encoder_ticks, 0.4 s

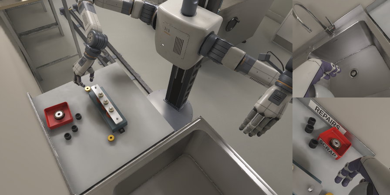R joints 112 50 -111 117 -116 72 -98, 551 -197 931, 0 0 -100, 99 -15 0, 33, tips 15 22 125, 25 69 126, 6 72 125, -10 40 66, -21 39 60. L joints -51 77 103 118 97 -103 16, 323 481 1110, 0 0 -100, -100 0 0, 96, tips 15 12 123, 21 -106 124, 4 -106 125, -13 -107 122, -28 -104 102. Torso joints 593. Base. Camera 833 411 1673, -46 -36 -81, -67 74 5
3325,2612,784,3382,726,2866,934,33,15,22,125,25,69,126,6,72,125,-10,40,66,-21,39,60,1465,2923,3224,3391,3150,871,2226,96,15,12,123,21,-106,124,4,-106,125,-13,-107,122,-28,-104,102,593,0,0,2048

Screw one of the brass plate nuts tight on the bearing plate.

3270,2619,758,3386,649,2858,1002,42,15,18,124,23,76,126,6,76,125,-10,40,66,-21,39,60,1466,2922,3224,3392,3150,871,2226,96,15,12,123,21,-106,124,4,-106,125,-13,-107,122,-28,-104,102,593,0,0,2048
